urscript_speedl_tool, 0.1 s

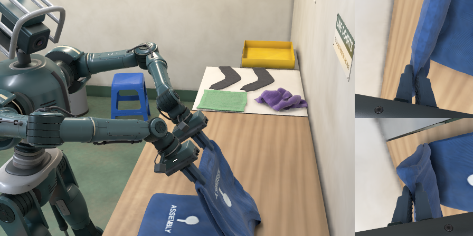R 48 750 1056, 62 78 -10, -76 62 16, 7. L 84 750 1243, 61 78 -12, -77 63 13, 7. Base. Camera 1836, -1 46 89, 100 2 0

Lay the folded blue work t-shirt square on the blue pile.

speedl(in_tool([0.004, 0.080, 0.002, -0.05, 0.00, -0.01]), a=5) # right
rq_move(243) # right
speedl(in_tool([-0.001, 0.079, -0.001, 0.00, 0.00, 0.00]), a=5) # left
rq_move(245) # left
set_base([0.000, 0.000, 0.00])
